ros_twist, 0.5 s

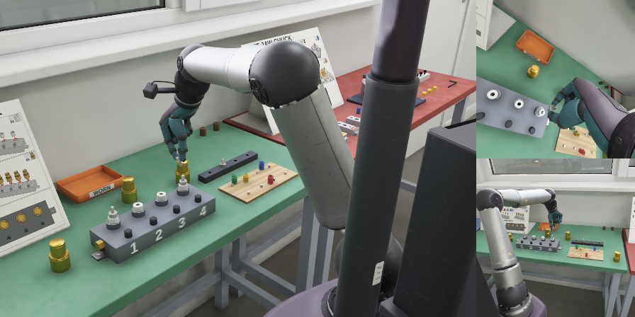R 560 120 135, -24 -4 -97, 96 13 -24, 5, tips 15 31 124, 16 59 126, 7 44 65, -10 41 58, -22 42 52. Base. Camera -397 541 644, 77 -47 -44, -51 -86 2

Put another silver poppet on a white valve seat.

twist: {linear: {x: -0.043, y: 0.087, z: -0.064}, angular: {x: -0.01, y: 0.05, z: 0.00}}
gripper: {position: 0.000}
thumb: {thumb_x: 0.000, thumb_y: 0.000, thumb_z: 0.000}
index: {index_x: 0.000, index_y: 0.000, index_z: 0.000}
middle: {middle_x: 0.000, middle_y: 0.000, middle_z: 0.000}
ring: {ring_x: 0.000, ring_y: 0.000, ring_z: 0.000}
little: {little_x: 0.000, little_y: 0.000, little_z: 0.000}
cmd_vel: {linear: {x: 0.000, y: 0.000}, angular: {z: 0.000}}
